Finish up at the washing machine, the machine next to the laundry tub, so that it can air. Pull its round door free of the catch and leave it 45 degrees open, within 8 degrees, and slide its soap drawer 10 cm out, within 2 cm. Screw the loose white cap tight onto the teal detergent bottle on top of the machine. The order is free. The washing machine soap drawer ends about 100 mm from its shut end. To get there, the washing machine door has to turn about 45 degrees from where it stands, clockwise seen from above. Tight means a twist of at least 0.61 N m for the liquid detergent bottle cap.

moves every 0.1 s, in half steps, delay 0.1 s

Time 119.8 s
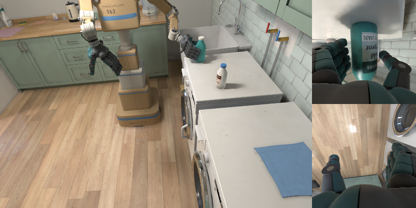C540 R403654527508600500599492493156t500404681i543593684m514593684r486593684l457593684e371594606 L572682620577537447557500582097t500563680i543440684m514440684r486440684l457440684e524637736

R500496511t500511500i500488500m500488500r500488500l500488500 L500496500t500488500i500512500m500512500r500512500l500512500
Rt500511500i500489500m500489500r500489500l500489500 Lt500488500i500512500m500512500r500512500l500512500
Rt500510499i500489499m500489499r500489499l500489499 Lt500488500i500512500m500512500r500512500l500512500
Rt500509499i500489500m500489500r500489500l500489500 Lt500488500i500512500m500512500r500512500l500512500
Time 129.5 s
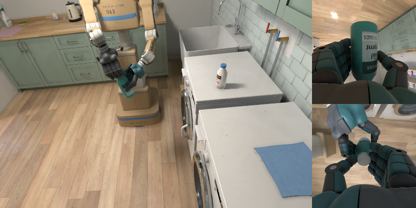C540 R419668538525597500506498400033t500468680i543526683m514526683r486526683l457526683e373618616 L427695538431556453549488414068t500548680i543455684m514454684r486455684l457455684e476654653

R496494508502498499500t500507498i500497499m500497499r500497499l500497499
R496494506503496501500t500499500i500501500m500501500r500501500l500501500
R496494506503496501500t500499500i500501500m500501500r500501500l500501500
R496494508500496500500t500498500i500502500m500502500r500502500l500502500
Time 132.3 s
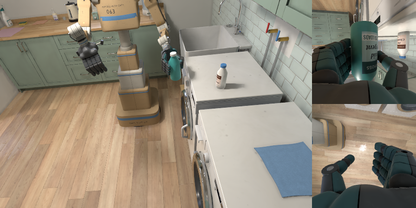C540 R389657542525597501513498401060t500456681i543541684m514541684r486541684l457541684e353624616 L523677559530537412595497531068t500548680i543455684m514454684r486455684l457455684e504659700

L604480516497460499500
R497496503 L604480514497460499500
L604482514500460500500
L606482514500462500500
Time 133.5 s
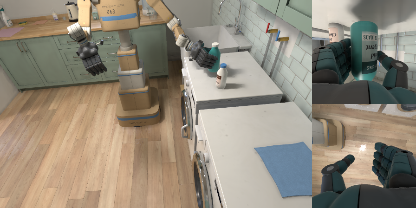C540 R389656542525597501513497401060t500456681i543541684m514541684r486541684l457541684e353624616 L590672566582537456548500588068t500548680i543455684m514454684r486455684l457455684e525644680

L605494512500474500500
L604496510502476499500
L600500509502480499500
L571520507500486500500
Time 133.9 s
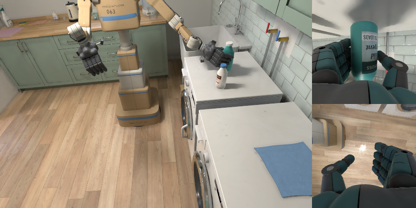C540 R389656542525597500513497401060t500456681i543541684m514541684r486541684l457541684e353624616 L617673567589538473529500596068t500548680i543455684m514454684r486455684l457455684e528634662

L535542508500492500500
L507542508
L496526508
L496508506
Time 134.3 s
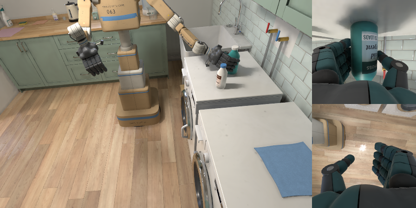C540 R389657542525597501513497401060t500456681i543541684m514541684r486541684l457541684e353624616 L622682567590537477525500597068t500548680i543455684m514454684r486455684l457455684e526633655

hold
hold
hold
hold
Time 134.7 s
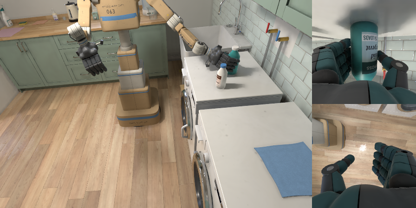C540 R389656542525597501513498401060t500456681i543541684m514541684r486541684l457541684e353624616 L623682567590537476525501597068t500548680i543455684m514454684r486455684l457455684e525632654

hold
R498498501
R500498500
hold
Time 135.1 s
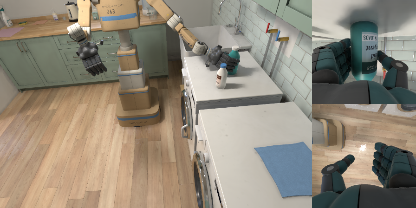C540 R389657542525597501513498401060t500456681i543541684m514541684r486541684l457541684e353624616 L623682567590538476525501597068t500548680i543455684m514454684r486455684l457455684e525632654

hold
hold
L495502504t500486498i500507499m500507499r500507499l500507499
L496498501t500501500i500501500m500501500r500501500l500501500
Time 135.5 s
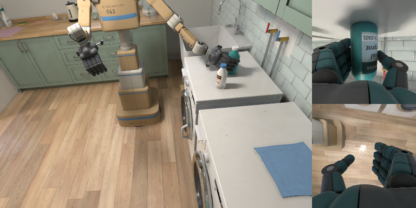C540 R389657541525597501513498401060t500456681i543541684m514541684r486541684l457541684e353623616 L623682567590538476525501597068t500548680i543455684m514454684r486455684l457455684e525632654

Li500499500m500499500r500499500l500499500
Lt500501500i500498500m500498500r500498500l500498500
R497496503 L495496508t500501500i500497500m500497500r500497500l500497500
L493494509t500501500i500497500m500496500r500497500l500497500
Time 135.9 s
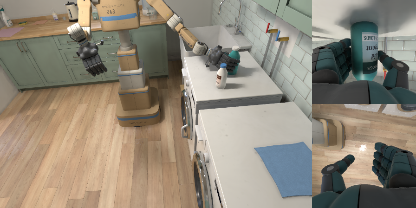C540 R389657541525597501513498401060t500456681i543541684m514541684r486541684l457541684e353623616 L623682566590538476525501597073t500552680i543453684m514453684r486453684l457453684e525632653

L476486511t500508500i500492500m500490500r500492500l500492500
L457476516t500515500i500487500m500485500r500487500l500487500
L438468521t500523500i500483500m500483500r500483500l500483500
L430464524t500516500i500487500m500487500r500487500l500487500
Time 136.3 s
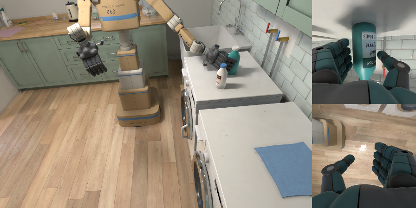C540 R389657541525597501513498401060t500456681i543541684m514541684r486541684l457541684e353623616 L616680568589538476526500597090t500559680i543443684m514443684r486443684l457443684e525635658

L435468520t500509500
L448474515
L471484509
hold
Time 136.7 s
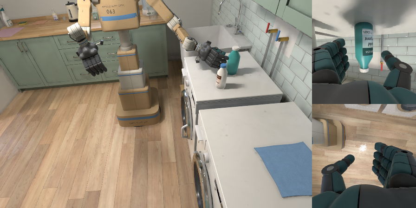C540 R389657541525597501513498401060t500456681i543541684m514541684r486541684l457541684e353623616 L603674572589538476526500597111t500571680i543434684m514434684r486434684l457434684e525640669

L500496504
hold
R495502504 L493494505501500497500t500497500i500502500m500502500r500502500l500502500
R489524506501498497500 L471486502510504488500t500491500i500508500m500508500r500508500l500508500
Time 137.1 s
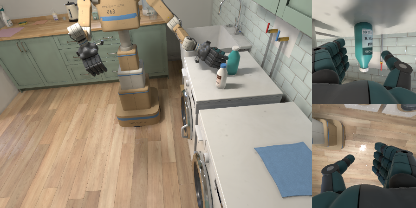C540 R389657541525597501513498401060t500456681i543541684m514541684r486541684l457541684e353623616 L603674572590538477525500597111t500571680i543433684m514433684r486433684l457433684e525641669

R481550507 L442478500520506480500t500488500i500511500m500511500r500511500l500511500
R474576510503510497500 L415472502525504476500t500488500i500511500m500511500r500511500l500511500
R472586511504522494500 L400470508522498474500t500488500i500512500m500512500r500512500l500512500
R474574512504518494500 L394474514518490480500t500488500i500512500m500512500r500512500l500512500
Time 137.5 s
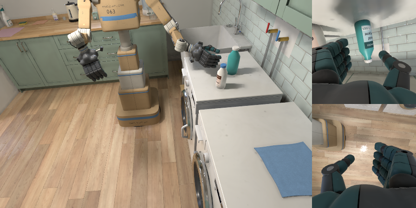C540 R385670542527596502508500400060t500456681i543541684m514541684r486541684l457541684e351628619 L590670572594528478527482594091t500561680i543444684m514444684r486444684l457444684e519646670

R482552509502508499500 L396482518514484486500t500488500i500512500m500512500r500512500l500512500
R491526505 L396492520510480492500t500488500i500512500m500512500r500512500l500512500
L397504522508476499500t500488500i500505500m500505500r500505500l500505500
L396514520510476503500t500495500i500505500m500505500r500505500l500505500
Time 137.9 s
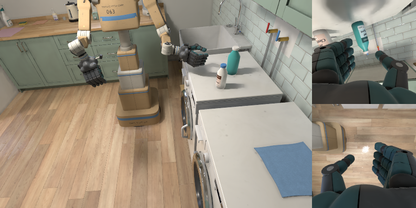C540 R383680543528596502502501400060t500456681i543541684m514541684r486541684l457541684e349633623 L565668577597522494513470595063t500547680i543459684m514459684r486459684l457459684e498655665

L396524520510478505500t500495500i500503500m500503500r500503500l500503500
L398534519513480506500
L405540519517482506500t500490498i500505499m500505499r500505499l500505499
L409548519526488505500t500498500i500501500m500501500r500501500l500501500
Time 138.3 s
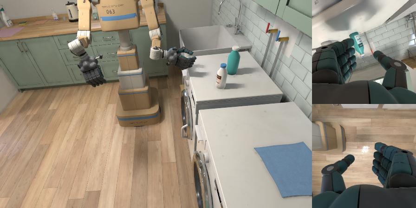C540 R382680543528596502502501400060t500456681i543541684m514541684r486541684l457541684e349633623 L544676581596526510501461592055t500543680i543461684m514461684r486461684l457461684e482656658

L414558522532492505500t500499500
L426568526539498502500i500499500m500499500r500499500l500499500
L439576531548506501500
L455584538554514501500
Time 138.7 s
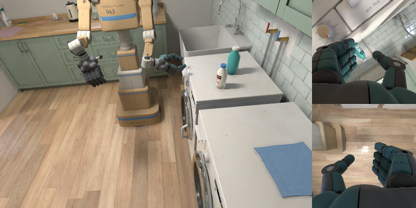C540 R382680543528596502502501400060t500456681i543541684m514541684r486541684l457541684e349633623 L528691586596523519500435576053t500541680i543462684m514462684r486462684l457462684e470655655

L468588544558518502500
L482590548560522501500
L491590550561524503500
L497588555561524503500
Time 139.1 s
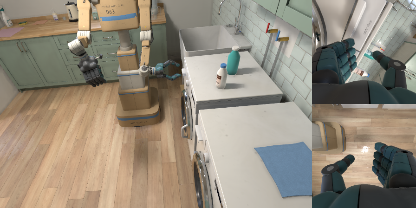C540 R382680543528596502502501400060t500456681i543541684m514541684r486541684l457541684e349633623 L523709595598515514508410544053t500541680i543462684m514462684r486462684l457462684e466656657

L501580555556524502500
L503564548544520505500
L503544535530512506500
L501520519516506503500
